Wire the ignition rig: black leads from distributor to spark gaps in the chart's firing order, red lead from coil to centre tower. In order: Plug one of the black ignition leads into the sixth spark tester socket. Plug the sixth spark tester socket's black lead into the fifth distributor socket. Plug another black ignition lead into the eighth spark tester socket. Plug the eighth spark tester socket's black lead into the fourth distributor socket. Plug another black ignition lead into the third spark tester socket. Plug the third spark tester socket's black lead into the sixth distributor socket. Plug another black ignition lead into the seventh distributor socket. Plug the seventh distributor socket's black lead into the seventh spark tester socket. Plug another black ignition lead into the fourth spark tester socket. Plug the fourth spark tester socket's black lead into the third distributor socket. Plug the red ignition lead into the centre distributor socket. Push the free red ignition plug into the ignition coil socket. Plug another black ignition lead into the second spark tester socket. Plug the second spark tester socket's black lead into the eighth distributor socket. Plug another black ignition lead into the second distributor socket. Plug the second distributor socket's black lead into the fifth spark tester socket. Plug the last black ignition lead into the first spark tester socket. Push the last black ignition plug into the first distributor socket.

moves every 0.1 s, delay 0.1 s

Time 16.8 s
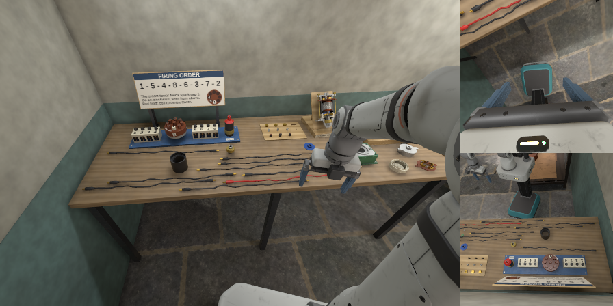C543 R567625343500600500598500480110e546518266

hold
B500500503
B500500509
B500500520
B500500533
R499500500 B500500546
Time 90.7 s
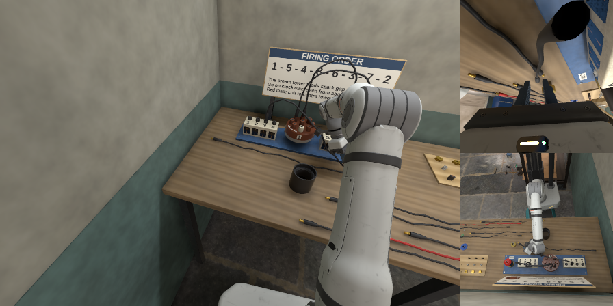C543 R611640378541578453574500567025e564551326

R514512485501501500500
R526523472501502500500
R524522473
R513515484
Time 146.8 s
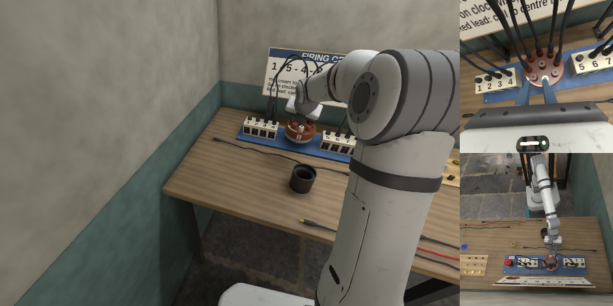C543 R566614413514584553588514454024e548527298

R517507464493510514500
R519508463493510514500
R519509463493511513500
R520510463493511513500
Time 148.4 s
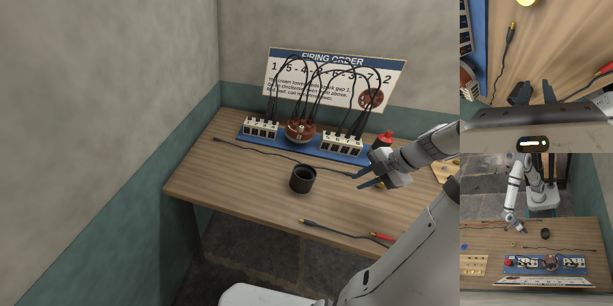C543 R602631349461589522518531406024e571526282

R520509464493510514500
R520509465493510514500
R520509465493510513500
R520509466492510513500
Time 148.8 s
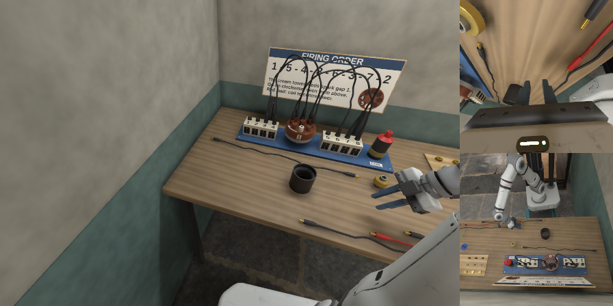C543 R610634335447583520499524403024e579528281

R519508468492510513500
R518507469493510513500
R517507470493511514500
R516506474493511514500
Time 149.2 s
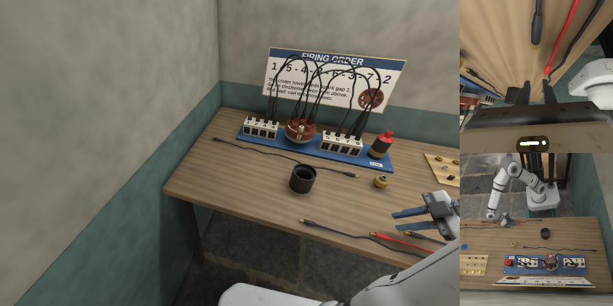C543 R618638321435573521480511403024e591533278

R513505478494509512500
R507502487496505507500
R502501496498502503500
hold
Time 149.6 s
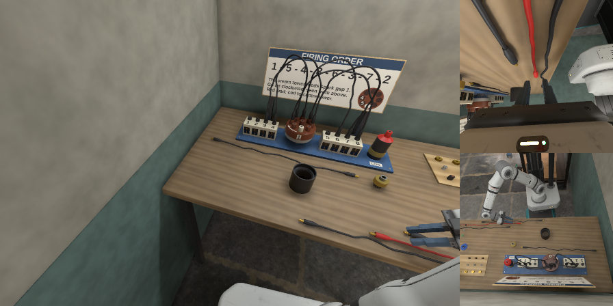C543 R623639314427564524468499405024e601539276

R500500500
R497502501500500500496
R482512508
R467521514500501500500
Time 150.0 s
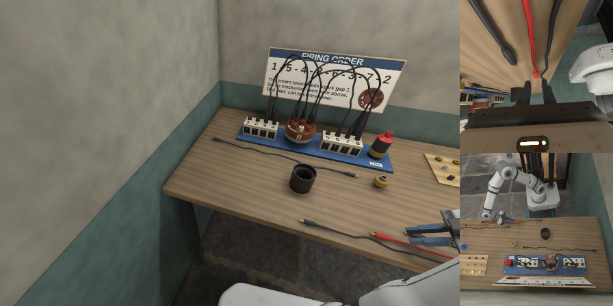C543 R622640314427564524468499405020e601539276

R469520513
R480515507
R490510503
R496507502
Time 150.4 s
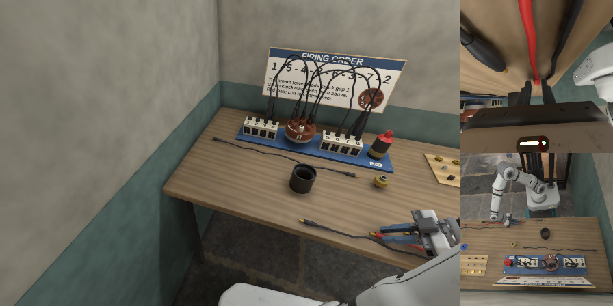C543 R610649319427564524468499405020e599539280

hold
R499502500500500499480
hold
R500502500500500500500
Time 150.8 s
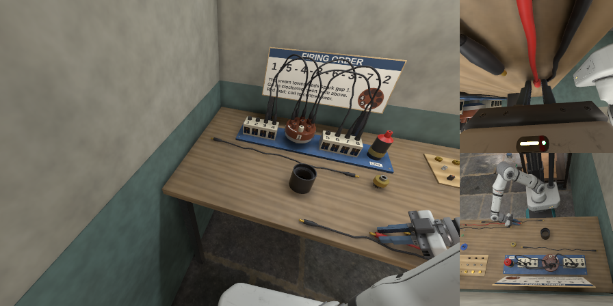C543 R610649319428565525467500405016e599539280

hold
hold
hold
R500491499502495494500
R501481500505491488500
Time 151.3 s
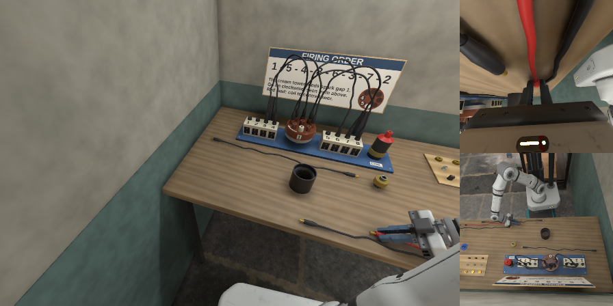C543 R610649319428565525468501405013e598538279

R503474508506490486500
R506474518506489487500
R508474527507489487500
R509475531507489486500
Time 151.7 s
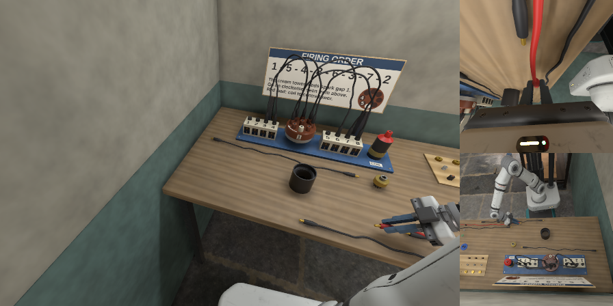C543 R612638324439576520485514402013e586531279

R509476534507490486500
R508478537507490487500
R506480538507489487500
R505481539507489486500
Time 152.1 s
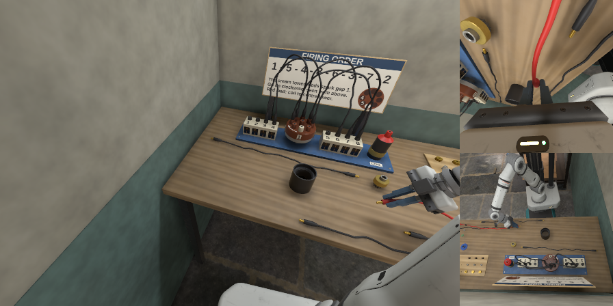C543 R615628339452585520505526403013e579528282

R502483539507490486500
R500485539507490487500
R496487538507489487500
R492489538507489486500
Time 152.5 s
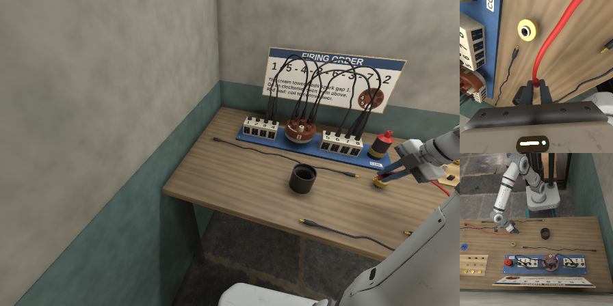C543 R616621356467592522527532409013e574528285

R488490538507490486500
R486491537507490486500
R483493537507489487500
R479493536507489487500
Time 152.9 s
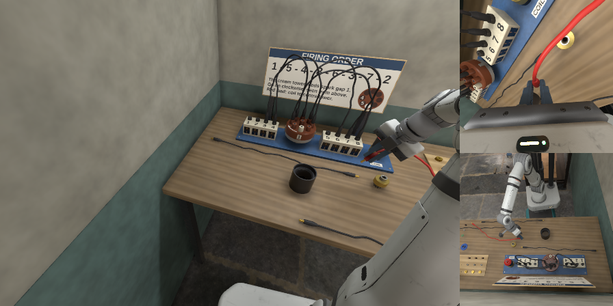C543 R610617373482594528548533418013e568527288

R477494536507489486500
R476494536507490486500
R475495537507490487500
R474495537507489487500
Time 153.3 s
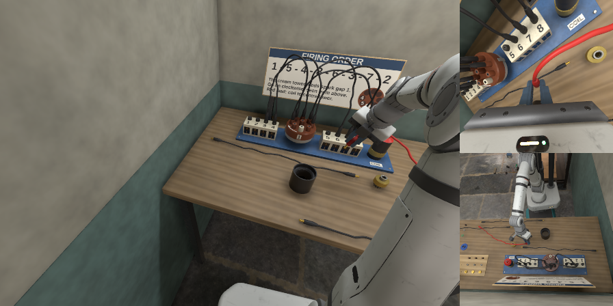C543 R601615387495594534564529429013e563526290

R473496537507489486500
R472496537507489486500
R473496537507489487500
R474496537507489487500
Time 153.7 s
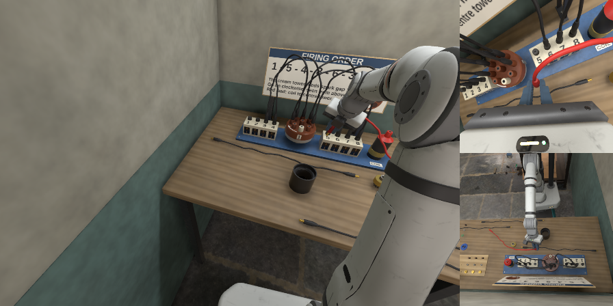C543 R589613403507590544580521444013e557527295

R475497537507489486500
R476498537507490486500
R480498535508490487500
R484499531507490488500
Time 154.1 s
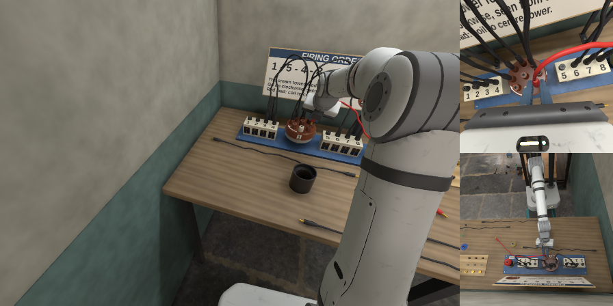C543 R577612421518581556592507461013e551531304

R490499518504493492500
R497500506
hold
R501500499
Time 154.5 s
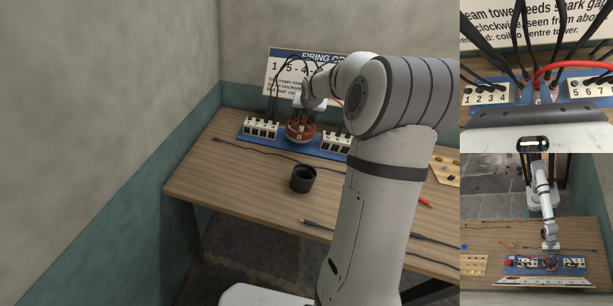C543 R573612428521576562595500469013e550532306

hold
hold
hold
hold
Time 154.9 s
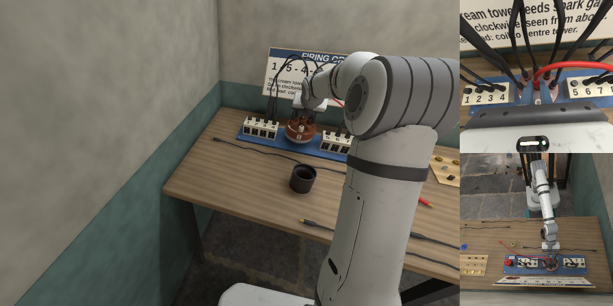C543 R574612427520576562595500469013e550532306

R500504500501500500500
R500509501502500499500
R500512501
R500511501
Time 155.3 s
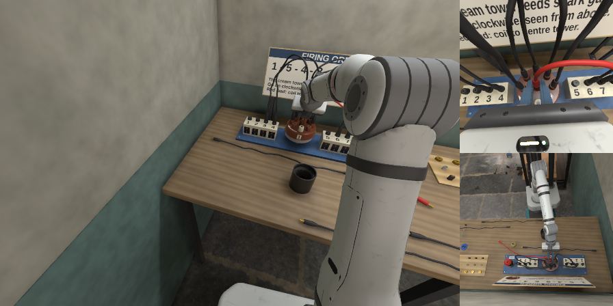C543 R574615428521575563595500469013e550533307

R500507500
hold
hold
R499504500499500501500
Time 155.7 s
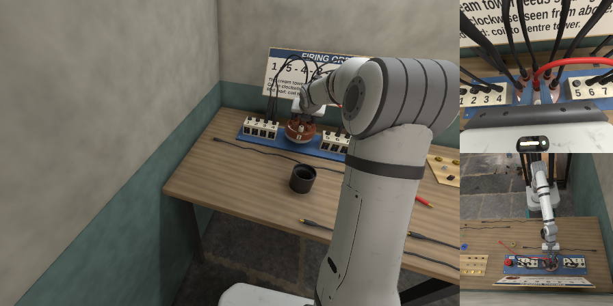C543 R574616428521574564595500468013e550533307

R499508500
R500516502
R500523503
R500525504
R501528504
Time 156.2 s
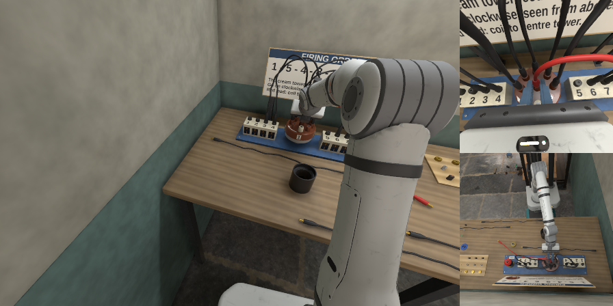C543 R574618429522573565595500468013e551534310

R501527504
R500516502
R499503499
R499497498
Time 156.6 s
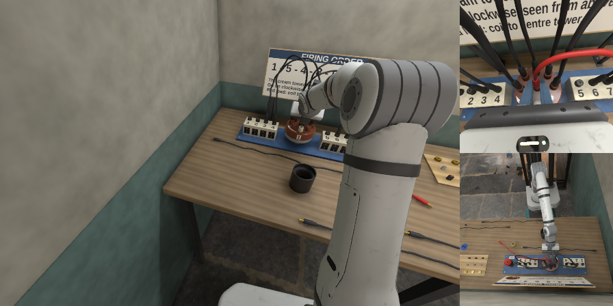C543 R574619429521573565595501469013e551534309

R498496498
hold
hold
R499496498499500500510
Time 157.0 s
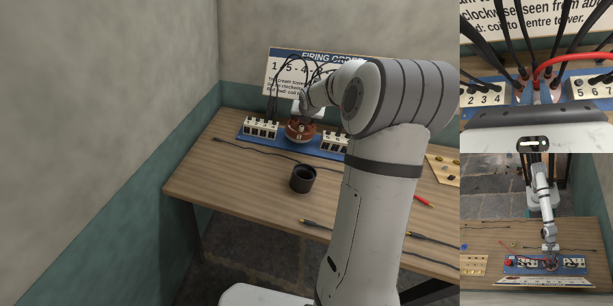C543 R574619428521575563595500468013e550534308

R499496498499500500506
hold
R499496498500500500500
hold
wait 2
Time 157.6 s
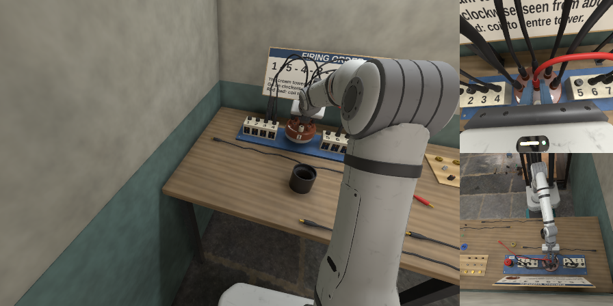C543 R574619428521575563595500468018e550533308

R499498498
R498496495
R495488486
R498484478496498499506
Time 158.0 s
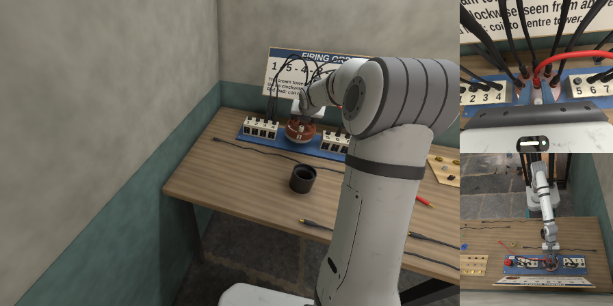C543 R573617426521575563595500468019e550533307

R506489474490495497500
R515495474485492496500
R520498473484491496500
R525500472484491495500
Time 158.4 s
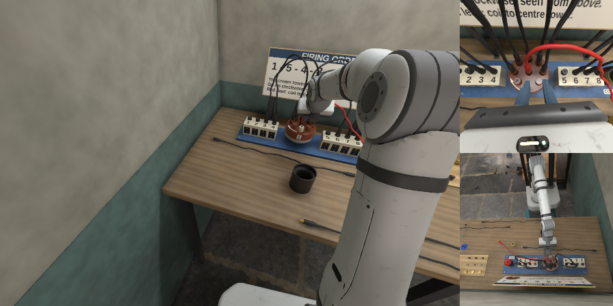C543 R578613414519584550597490479025e551528299

R529502472484491495500
R532503472483491495500
R535504472483492495500
R536505472484492495500
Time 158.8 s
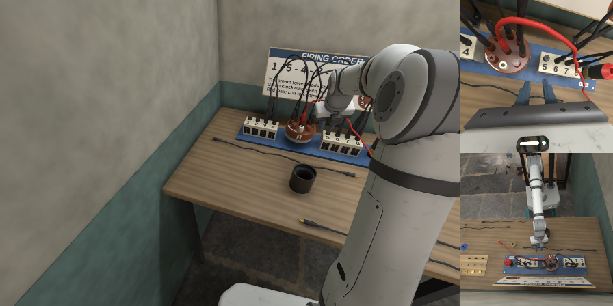C543 R592614401521593531598480497025e556529299

R536505472484491495500
R537506472484491495500
R538506473484492495500
R539506473484492494500
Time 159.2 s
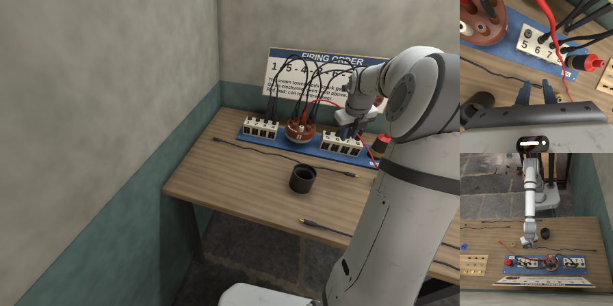C543 R608616390524596512595474515025e561531300

R538507474484492494500
R538507476484491495500
R539507476484491495500
R539508477484492495500
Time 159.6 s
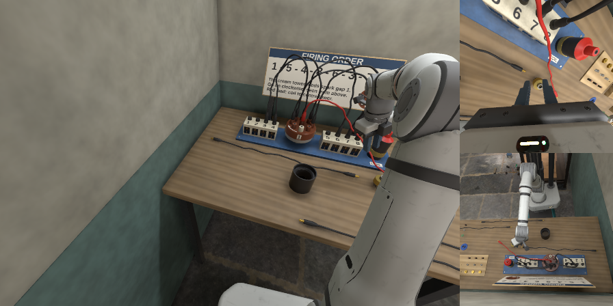C543 R623619380531595495591473532025e566533303

R539509479484492495500
R539510482484491494500
R538512485484491494500
R538514488484492495500
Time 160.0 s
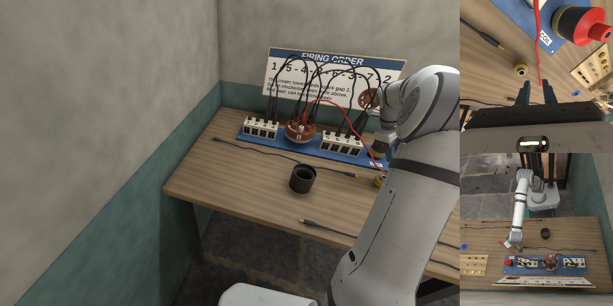C543 R642624371541588475582476552025e575540309

R537516490484492495500
R534517491484491495500
R531517493484491495500
R528517495484491494500
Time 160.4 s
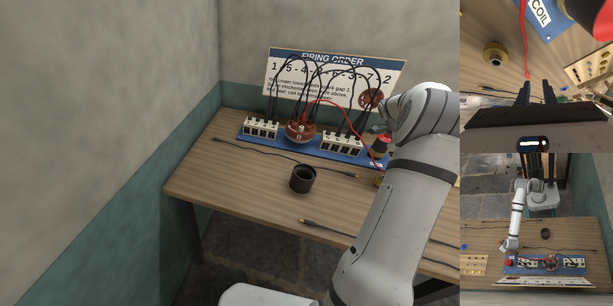C543 R657631367551577461573485567025e582550317

R524518496484491494500
R516513497488493496500
R507506499494497498500
hold
